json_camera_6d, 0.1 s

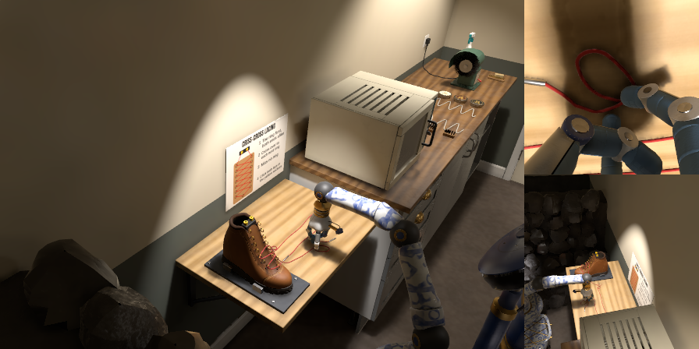R 220 273 1837, -3 84 54, -96 12 -25, 27, tips 0 27 99, 17 9 147, -16 10 146. Base. Camera 2038, 5 -84 -54
{"arm": {"position": [0.220, 0.273, 1.837], "rotation": [0.278, 0.531, -0.800, -0.960, 0.125, -0.250], "gripper": 0.027, "thumb": [0.000, 0.027, 0.099], "index": [0.017, 0.009, 0.147], "middle": [-0.016, 0.010, 0.146]}, "base": [0.000, 0.000, 0.000]}

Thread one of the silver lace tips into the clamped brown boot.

{"arm": {"position": [0.220, 0.271, 1.836], "rotation": [0.278, 0.531, -0.801, -0.960, 0.125, -0.250], "gripper": 0.028, "thumb": [0.000, 0.028, 0.099], "index": [0.017, 0.009, 0.147], "middle": [-0.017, 0.010, 0.146]}, "base": [0.000, 0.000, 0.000]}
